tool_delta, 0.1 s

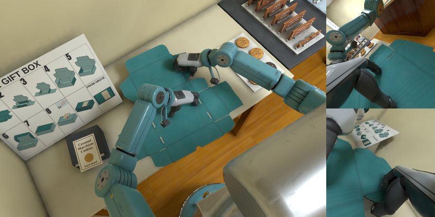R 11 877 558, -31 95 10, -91 -32 28, 4, tips 15 20 107, 20 35 72, 6 43 75. L 22 884 395, 1 100 2, -89 2 -46, 90, tips 15 6 124, 21 -99 126, 4 -98 125. Base. Camera 900, -6 91 41, 100 6 0

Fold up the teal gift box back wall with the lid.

R505504479481501500499t502501499i499501499m500500500 L501502514498501500501t501496501i500500500m499490500
